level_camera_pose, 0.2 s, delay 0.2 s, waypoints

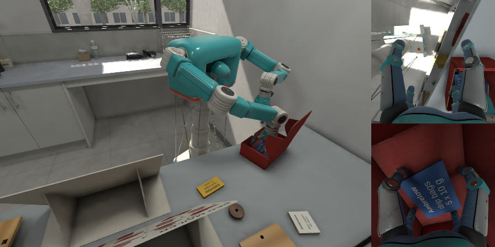R 415 616 652, 0 100 0, 40 0 92, 118, tips 0 -66 123, 67 0 122, 0 66 124, -65 0 123. L 429 516 839, 1 100 0, 100 -1 -8, 126, tips 0 73 123, 73 0 123, 0 -73 123, -73 0 123. Base. Camera 630, 0 57 82, 100 0 0
R604654413500600500540500592118t500500500i500500500m500500500r500500500 L607629460501600500600499492126t500500500i500500500m500500500r500500500 B500500500

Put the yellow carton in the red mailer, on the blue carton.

R604646413i499500501 Lt500499500m500501500
